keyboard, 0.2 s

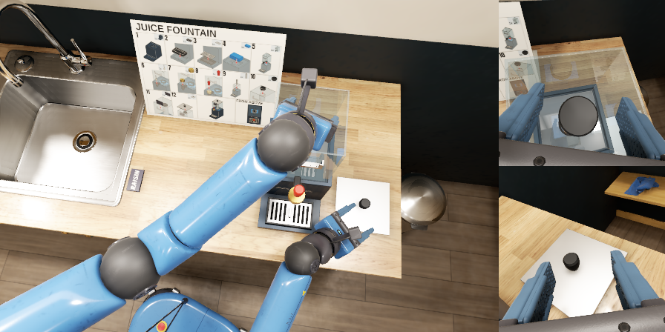R 260 875 142, 73 50 46, 53 0 -85, 64. L 111 615 314, 33 73 60, 88 -1 -47, 82. Base. Camera 992, -2 95 32, 100 2 0

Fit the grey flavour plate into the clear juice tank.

L> a11 r24 w6 k1 q4 l5 z6
